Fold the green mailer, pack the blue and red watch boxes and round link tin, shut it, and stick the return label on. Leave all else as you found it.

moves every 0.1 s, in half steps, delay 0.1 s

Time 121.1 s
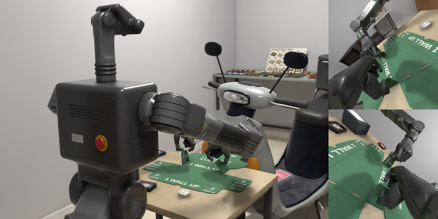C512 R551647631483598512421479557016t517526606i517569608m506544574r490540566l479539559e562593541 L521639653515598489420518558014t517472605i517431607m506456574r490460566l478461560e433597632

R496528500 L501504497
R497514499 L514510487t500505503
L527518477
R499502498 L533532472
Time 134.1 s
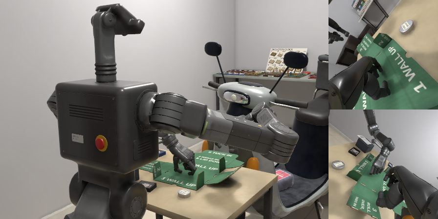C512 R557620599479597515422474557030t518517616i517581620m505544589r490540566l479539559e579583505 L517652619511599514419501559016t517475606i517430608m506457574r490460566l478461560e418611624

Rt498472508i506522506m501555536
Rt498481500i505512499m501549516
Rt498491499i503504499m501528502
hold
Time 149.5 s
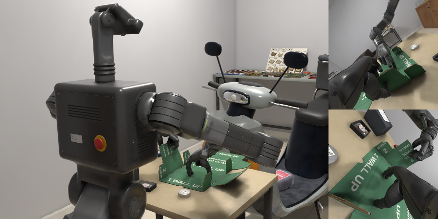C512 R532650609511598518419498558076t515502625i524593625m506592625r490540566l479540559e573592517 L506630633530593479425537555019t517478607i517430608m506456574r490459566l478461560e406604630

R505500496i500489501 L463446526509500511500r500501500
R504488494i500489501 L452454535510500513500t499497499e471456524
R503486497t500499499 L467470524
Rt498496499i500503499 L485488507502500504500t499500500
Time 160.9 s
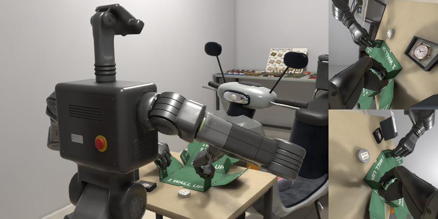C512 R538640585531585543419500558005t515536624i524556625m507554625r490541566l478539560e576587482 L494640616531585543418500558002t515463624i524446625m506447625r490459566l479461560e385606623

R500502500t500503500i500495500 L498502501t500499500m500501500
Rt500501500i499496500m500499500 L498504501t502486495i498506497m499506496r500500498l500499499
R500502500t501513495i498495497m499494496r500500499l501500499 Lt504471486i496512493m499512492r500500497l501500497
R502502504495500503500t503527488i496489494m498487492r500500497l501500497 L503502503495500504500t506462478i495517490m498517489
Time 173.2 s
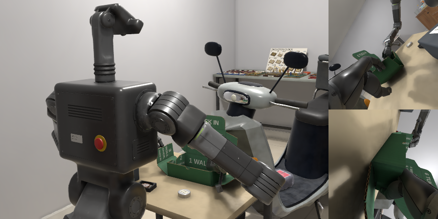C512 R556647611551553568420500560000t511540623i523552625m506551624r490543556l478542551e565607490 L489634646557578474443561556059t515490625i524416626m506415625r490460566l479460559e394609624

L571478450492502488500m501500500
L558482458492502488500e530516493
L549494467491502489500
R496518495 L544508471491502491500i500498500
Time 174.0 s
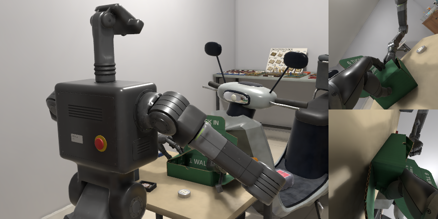C512 R556647611551553568420500560000t511540623i523552625m506551624r490543556l478542551e565607490 L510637631562573470448567553060t515490625i523415625m507415625r490460566l479460559e406616620

L508516494514496516500
L504508498505498506500t501500500
hold
hold
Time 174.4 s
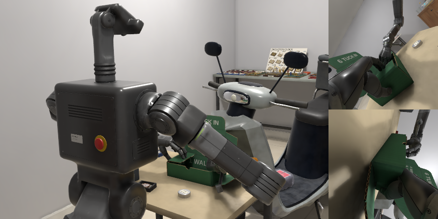C512 R556647611551553568420500560000t511540623i523552625m506551624r490543556l478542551e565607491 L511639630557579475442559556061t515491625i524415625m507415625r490460566l479460559e405614621

L500502491507498510500i500499500m500503500
L501504482513496518500m500505500
L502508486515496519500
L502512495516496515500t501492500i500504500m500502500
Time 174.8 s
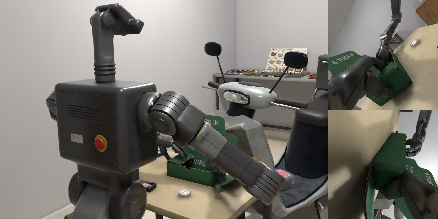C512 R556647611551553568420500560000t511540623i523552625m506551624r490543556l478542551e565607490 L510640628549585483435549559061t515492624i523414625m507418625r490460566l479460559e403612623

L501512497513498509500r500500499l500500499e494486511
L500510500514498507500t500492500i500504500m500502500r500499498
L500508500514498507500t501493500i500504500m500504500
L501508497513496505500i500505500m499505499l500500499
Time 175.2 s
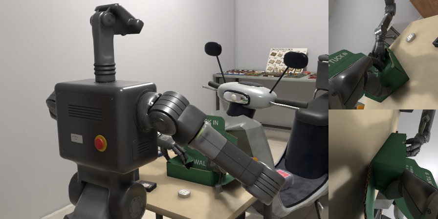C512 R556647611551553568420500560000t511540623i523552625m506551624r490543556l478542551e565607491 L510642628544590493432538562053t515487625i523417625m507420625r490459564l479460558e402610625

L502508499513496505500t501494500i500505500r500500499
L500508500514498507500t501494499m500503499
L501504502512498508500t501493499i500504500m500502500
L500504500511496506500i500505499m500502500
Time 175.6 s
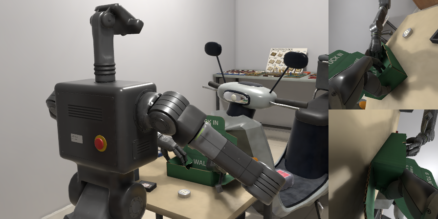C512 R556647611551553568420500560000t511540623i523552625m506551624r490543556l478542551e565607491 L510644629539592504428528564046t515483624i524420625m506424624r491459563l479460557e401608626

L500504500511496504500t501494499m500502500
L500504500511496504500t501494500i499505500m500502500
L501504502511496506500m500502500
L499504503511496506500t501493500i499505500m500503500
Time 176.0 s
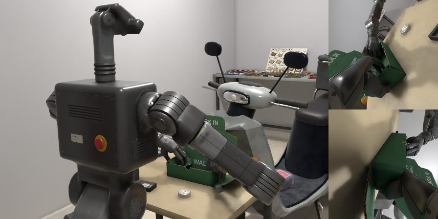C512 R556647611551553568420500560000t511540623i523552625m506551624r490543556l478542551e565607490 L509644629536592512426521564041t515481624i523423625m506426624r491459563l479460557e401607627

L499504503511496506500t501492499i500506499m500504500r499500499l500500499
L499504503510496507500t501491498i500507499m500504499
L499504503508496507500t501490498i500507499m500504499
L501502502506496508500t501490498i500506499m500504499r500500499
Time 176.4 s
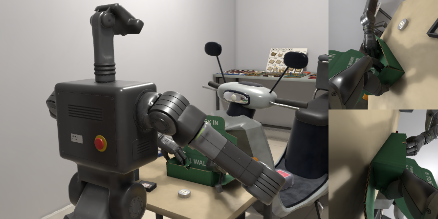C512 R556647611551553568420500560000t511540623i523552625m506551624r490543556l478542551e565607491 L509645630531593520423512563031t515476623i524428625m506431624r490459562l478460557e401607627

L501502502503498507500t501490498i499506499m500504499l501500499
Lt501489498i499506499m500504499r500499499
L499502503501500502500t501488497i499506499m500504499r500499499
L498502501t502487497i500506499m500505499
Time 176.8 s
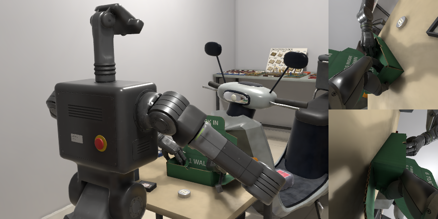C512 R556647611551553568420500560000t511540623i523552625m506551624r490543556l478542551e565607490 L508646630527594522422508562022t515471623i523432624m506435623r490459561l479460556e402606628

L496502502499500498500t502487497i500506499m500505499r500500499l500499499
Lt502487497i500506499m500505499
L501500502t502486497i499506499m500506499r500500499
Lt502486496i499506499m500506498l500500499
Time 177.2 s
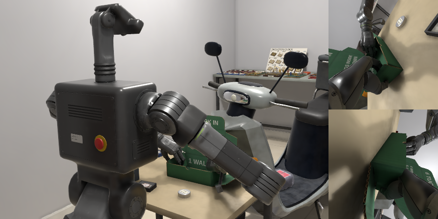C512 R556647611551553568420500560000t511540623i523552625m506551624r490543556l478542551e565607491 L508646631528593522422509562015t515468622i523436624m506438623r490459561l479459555e401606628

L502500499t502484495i499507498m500507498r500499499
Lt501483494i499508498m499508497
Lt502481494m499508497
L498502501493506490500t502480493i499508498m499509497r500500499
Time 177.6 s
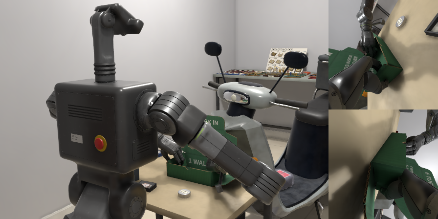C512 R556647611551553568420500560000t511540623i523552625m506551624r490543556l478542551e565607490 L507646631528593522422509562012t515467623i523438624m506440623r490458560l478460554e401606628

L495504504484510479500t502478492i499509497m500510496l500500499
L494504505483510477500t503478492i499510497m500511496r500500499
L497504503485508483500t503478492i499511497m499512494
L499504503490506487500i499512496m499514493r500500499
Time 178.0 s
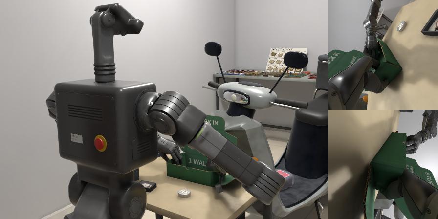C512 R556647611551553568420500560000t511540623i523552625m506551624r490543556l478542551e565607490 L507646631542590510428525565010t515464622i523438625m506439624r490458559l478460553e397608625

L498504501490506487500t503478491i499513495m499515492l501499499
L496504502489506485500
L496504502486506484500t503477490i498514494m499516491r500499499
L496504502486508484500
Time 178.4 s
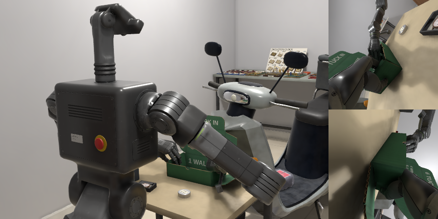C512 R556647611551553568420500560000t511540623i523552625m506551624r490543556l478542551e565607490 L506646631550586502434537566009t515462622i523438625m506439625r490458558l479459552e396611623

L496504502489508485500t503477490i498515494m499518490
L496504502491506489500
L498502501t504476489i498517493m498520488r500500498l500500499
hold
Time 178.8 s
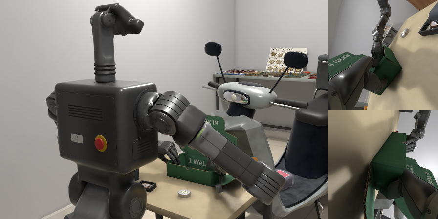C512 R556647611551553568420499560000t511540623i523552625m506551624r490543556l478542551e565607490 L506646632556583496439544566008t515461621i524437625m508439625r490457558l479459552e397613621

Lt504475489i497518493m497521487
hold
hold
L504502498506496508500
L506500495515490519500e496474526
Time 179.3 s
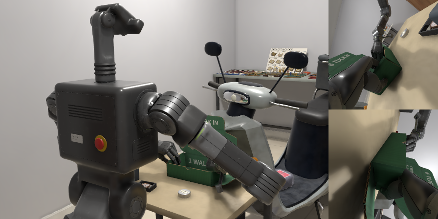C512 R556647611551553568420499560000t511540623i523552625m506551624r490543556l478542551e565607491 L506646632555584497438543566008t515461621i523438625m505439625r490457557l479459551e396612622

L510500493519488527500
L512500492518490529500
L513500494510490535500t504474488i497516493m500521487r499499501
L514502498497490541500
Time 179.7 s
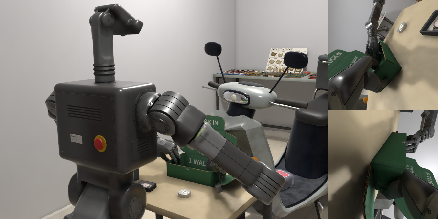C512 R556647611551553568420500560000t511540623i523552625m506551624r490543556l478542551e566607491 L506646631533593513425518564003t514462622i523443624m505444623r490457555l478459551e399605629

L514504502491492542500t505471487i498514495m500519489
L511508506487494539500
L510512507486496537500t506468485i499511495m500516490
L508514507487498534500
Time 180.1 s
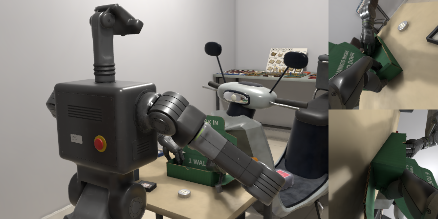C512 R556647611551553568420500560000t511540623i523552625m506551624r490543556l478542551e565607491 L507646631508599508420502560003t514464623i522445624m505446622r490457555l478459551e412601633

L505516506492500521500
Lt505467483m499515492
Lt505465481i499511495m499511496
L500516504496498502500
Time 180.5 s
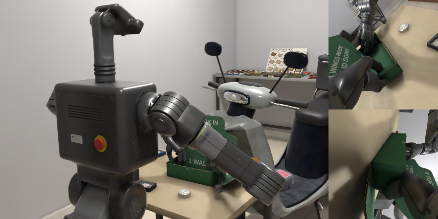C512 R556647611551553568420500560000t511540623i523552625m506551624r490543556l478542551e566607491 L507646631497600505420495560003t515464623i522446623m506446621r490456555l478458551e416599634

Lt504473488i499509496m500509496
L500518504492498497500t501490497i499503499m500503498r500500501
L498520505490498493500t500501500i499500500m500500499r500500501
L498522505t500501500i500498500m500498500r500500501
L496524506t500500499i500497500m500498500r499500500
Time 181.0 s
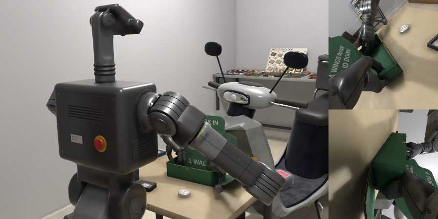C512 R556647611551553568420499560000t511540623i523552625m506551624r490543556l478542551e566607491 L508646631501600503420499560006t515468624i522446623m506446621r490456555l478458551e415600633

L496526506495498503500t500500499i500497500m500497500r500500501
L496526506t500500499i500497500m499497500
hold
Li500498500
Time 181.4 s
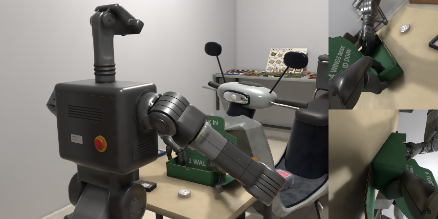C512 R556647611551553568420499560000t511540623i523552625m506551624r490543556l478542551e566607491 L508647631501600502420500560014t515471624i522441623m506442621r490457553l478459551e415601633

Lt500497499
Lt500497500i501495502m501494503r500503513l501502508
Lt501492499i501498501m501497503r500503511l501502507
Lt501486497i501502500m500501501r499501508l501501503
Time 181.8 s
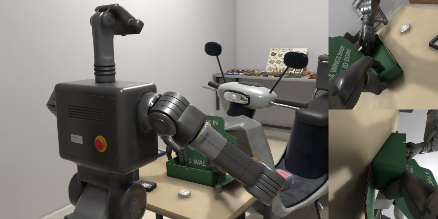C512 R556647611551553568420499560000t511540623i523552625m506551624r490543556l478542551e566607491 L508647631502600502420500560017t515471624i522438624m506438623r491458555l479460555e415601633

Lt501484496i500505499m500505499r499499503l500500498
L494522505497500499500t501482494i499507498m500506497r499499501
L496510500504500480500t503470487i498512495m500512494l500499498
L495500494511500462500t504464483i498515494m499514493r500500501l501499498
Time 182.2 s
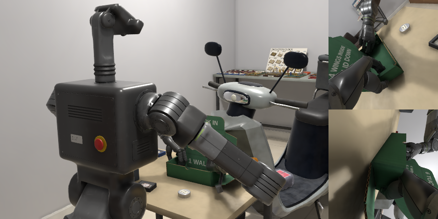C512 R556647611550553568420499560000t511540623i523552625m506551624r490543556l478542551e566607491 L508647631504600504420501560014t516468624i523439624m506439624r490457556l478461555e412602632

L491498491513504448500t504463482i498515495m499513494l501499498
L491498491511506447500t504463481i499511496m499510496r500500499l500499498
L497500497502506462500t502465482l500499498
L501498502494506477500i499511496m499510496
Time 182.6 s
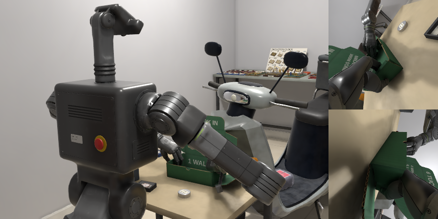C512 R556647611551553568420500560000t511540624i523552625m506551624r490543556l478542551e566607490 L507646630537592512426521563003t518463622i523444623m506444622r490457557l478459553e398607627

L502498504490506483500t501468483i498512495m499511494l500499498
L502500504490506483500
L502500504491506484500
L500500504491506484500e498510490
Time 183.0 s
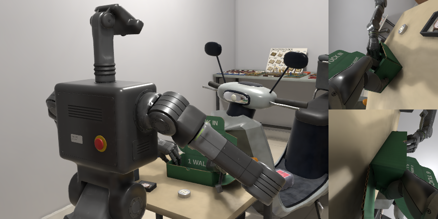C512 R556647611551553568420500560000t511540624i523552625m506551624r490543556l478542551e565607490 L506646631548588505432533565004t518462622i523443624m504443623r490457556l478458551e396610624

L500500504488506483500t500470484i498514494m501513492
L499500507489506485500
L498500505492504488500
L499500503497502493500
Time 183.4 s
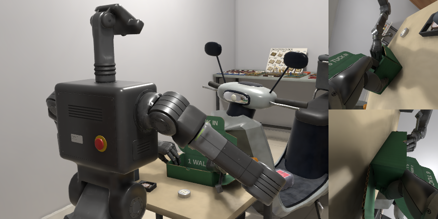C512 R556647611551553568420499560000t511540623i523552625m506551624r490543556l478542551e565607490 L506646631555583497437544565005t518462622i523441623m506443624r490457556l478458551e396611622

hold
hold
L497498493505496506500t499472486i499513495m499513493
L496498486514488520500t498476489i499511496m499511494
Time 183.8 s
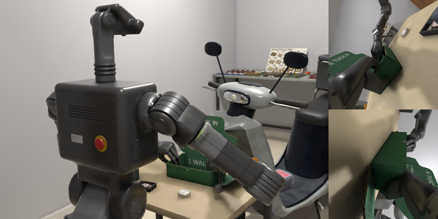C512 R556647611551553568420500560000t511540623i523552625m506551624r490543556l478542551e565607490 L506647631554584498436542564004t517462622i523442623m506442624r490457556l478458551e395610623

L499498487518486525500t497479491m499510495
L503498492516488526500t496482493i498510497
L505498497508490532500t496484493i498509497m500509495
L508500503498492538500t497484493i499508497
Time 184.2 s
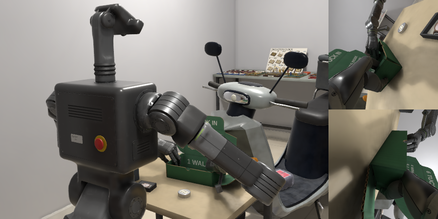C512 R555647611551553568420500560000t511540623i523552625m506551624r490543556l478542551e565607490 L505646630536592513424521561004t516461623i523442624m505442624r490457556l478458550e397605628

L509502505491494542500t497484493m500508496
L508506507485494540500t497485494i499507498m500507497
L505510506482496533500i499506498m500506498
L503514507480500524500t498482493i499507498m500507498
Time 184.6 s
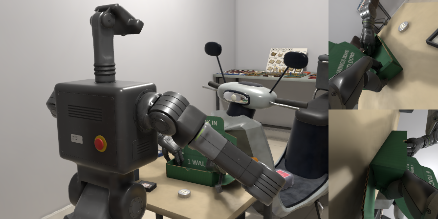C512 R555647611551553568420500560000t511540623i523552625m506551624r490543556l478542551e565607491 L506646630509599508418503557004t515463623i523443624m506444622r490456555l478458550e409601633

L501518506487500515500t499481493
L499522507
L499526507t504479492
L499528507i499506498
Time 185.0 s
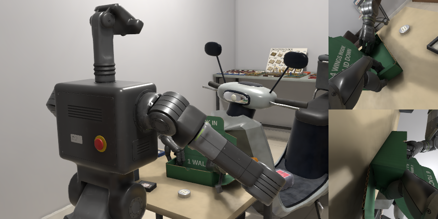C512 R555647611551553568420500560000t511540623i523552625m506551624r490543556l478542551e565607491 L506646629501600503418499557004t514464624i523444624m506445623r490457554l478458550e412600633

hold
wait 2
L496528506t502481493i499504498m499504498
Lt502483494i499503499m500503499
Lt502485495i500503499m500502499
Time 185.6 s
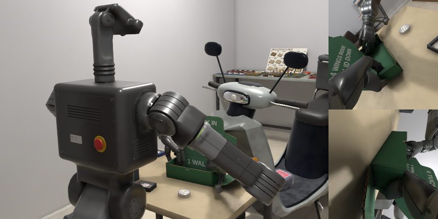C512 R555647611550553568420499560000t511540623i523552625m506551624r490543556l478542551e566607491 L507646630502600504418499557004t515464624i523444624m506445623r490457554l478458550e412600633

Lt501486495i500502499
L496530506493498503500m500502500
Lt501487496
Li500502500
Lt501487496m500501499
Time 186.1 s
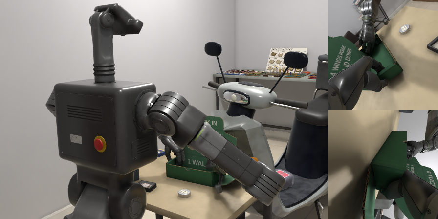C512 R555647611550553568420499560000t511540623i523552625m506551624r490543556l478542551e566607491 L507646630502600503418500557005t515465624i523444624m506445623r490457554l478458550e412600633

L496528506495498503500t502484494i499503499m499503498l501500501
L496518502505498496500t503472488i498509496m499509496r500501503l501501502
L496510495515496489500t505463480i497514493m499513493l501501501
L495504494516498477500m499514493
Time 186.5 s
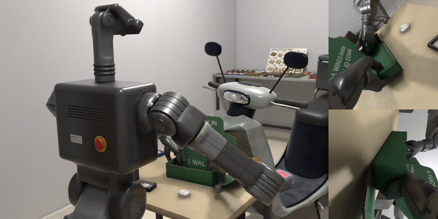C512 R555648611550553568420499560000t511540623i523552625m506551624r490543556l478542551e566607491 L506646630506599510417499556003t515463623i522444624m506444623r490457556l478459552e409601633

L495502494513502470500t505464481i498515494m499515492r500499500e444510488
L493500494509506463500r500499499
L494500496505508458500m501516491
L495500498496510462500i498516492l500499500
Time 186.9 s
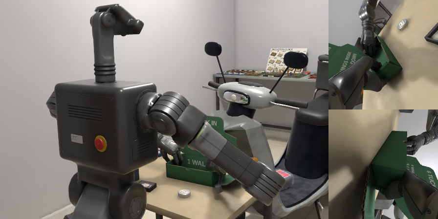C512 R555648611550553568420500560000t511540623i523552625m506551624r490543556l478542551e565607490 L506646629530594517421515559003t515462623i523443624m503443624r490457556l478459551e397603629

L496500502488512470500
L497500503486510475500t505466482i497517492m504517490
L497500503489506481500
hold
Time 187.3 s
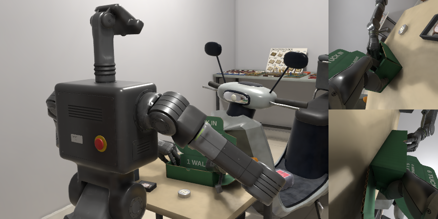C512 R555648611550553568420500560000t511540623i523552625m506551624r490543556l478542551e565607490 L505646629547588507429533562003t518461623i526442625m506443625r490457556l478458551e393606626

L500500500497502495500t502468483i494520491m499518489
hold
hold
L497504488509492516500
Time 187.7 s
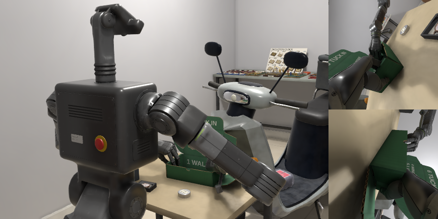C512 R555648611550553568420499560000t511540623i523552625m506551624r490543556l478542551e565607490 L506646629548587507429535561003t520462623i530443625m509443625r490457556l478458551e392607625

L496504482517484532500
L500504485512484541500t499467483i489520490
L505506496501488546500
L505508502490492544500
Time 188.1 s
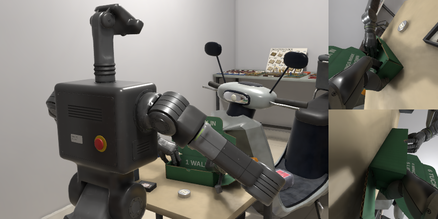C512 R555648611550553568420499560000t511540623i523552625m506552624r490543556l478542551e565607490 L505646627522596517417509555003t519462623i528444624m508444623r490457556l478458551e399602631

L503510507483496539500t501466482m497515492
L502516508478498528500
L500520509475500518500
L499518507484500509500
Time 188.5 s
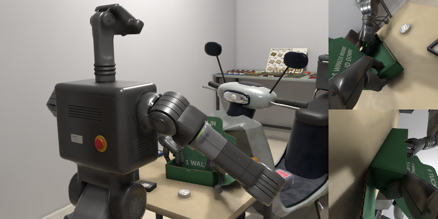C512 R555648611550553568420499560000t511540623i523552625m506552624r490543556l478542551e565607490 L506646627503600503415501553003t518463624i527445624m509446622r490456555l478458551e409600633

L496520506t503463480i493513494m496513494
L496520506495498504500
hold
Lt502472487i497511495m502511494
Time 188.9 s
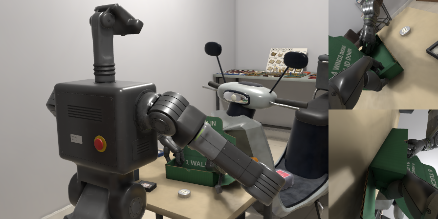C512 R555648611550553568420499560000t511540623i523552625m506552624r490543556l478542551e565607491 L505646627501600502416500554003t517463624i523445624m501446623r490456555l478458551e410600633

L497522508t501490497i500504499m503505498
L497524508t500501500i501499500m502500500
L496526506t500501500i501498500m501498500
Lt500501499i501497500m500497500
